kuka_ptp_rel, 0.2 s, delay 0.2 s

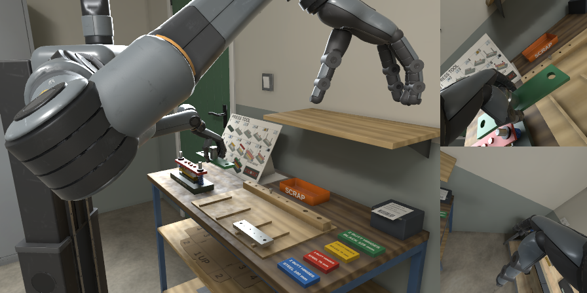R joints 45 72 -12 123 70 -98 48, 545 -265 528, 0 0 -100, 100 0 0, 96, tips 17 -13 122, 29 106 123, 6 107 125, -18 107 121. L joints -45 16 35 130 31 -62 12, 237 566 170, 0 0 -100, -81 -59 0, 42, tips 17 -17 124, 26 -76 125, 6 -76 125, -15 -76 121. Torso joints 792. Base. Camera 391 -765 590, -9 96 -27, 100 9 -3

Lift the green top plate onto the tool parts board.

R: PTP_REL {A1 0.24, A2 -0.04, A3 -0.11, A4 0.14, A5 0.02, A6 -0.19, A7 0.20}
L: PTP_REL {A1 1.31, A2 -0.64, A3 -6.91, A4 -3.34, A5 -7.16, A6 3.77, A7 3.90}
L: GRIP(27.2)
